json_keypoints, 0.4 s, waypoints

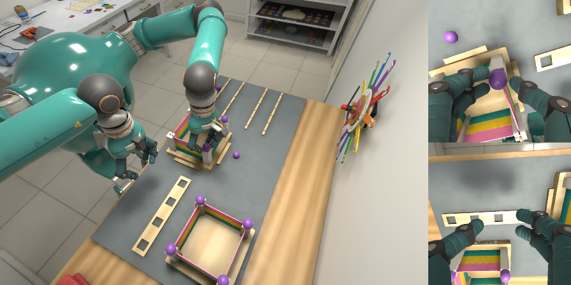R 447 -143 173, 0 0 -100, -8 100 0, 39, tips 0 -29 146, 12 28 147, -12 28 146. L 534 24 129, -1 0 -100, -28 -96 0, 24, tips 0 21 146, 12 -20 147, -12 -20 147. Camera 774 -295 651, -34 51 -79, 85 52 -3
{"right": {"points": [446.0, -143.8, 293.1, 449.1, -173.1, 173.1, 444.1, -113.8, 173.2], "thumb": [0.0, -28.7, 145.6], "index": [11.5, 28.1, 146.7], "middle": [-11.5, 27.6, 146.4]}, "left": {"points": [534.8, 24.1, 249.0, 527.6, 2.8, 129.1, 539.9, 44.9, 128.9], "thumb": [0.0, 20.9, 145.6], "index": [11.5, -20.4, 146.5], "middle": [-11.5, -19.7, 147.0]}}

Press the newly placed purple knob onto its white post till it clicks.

{"right": {"points": [446.1, -143.7, 293.0, 449.2, -172.9, 173.0, 444.2, -113.9, 173.1], "thumb": [0.0, -28.5, 145.5], "index": [11.5, 28.2, 146.6], "middle": [-11.5, 27.7, 146.4]}, "left": {"points": [534.8, 24.1, 245.4, 530.8, 13.6, 125.4, 536.8, 34.1, 125.3], "thumb": [0.0, 15.3, 145.2], "index": [11.5, -15.0, 146.1], "middle": [-11.5, -11.6, 147.0]}}
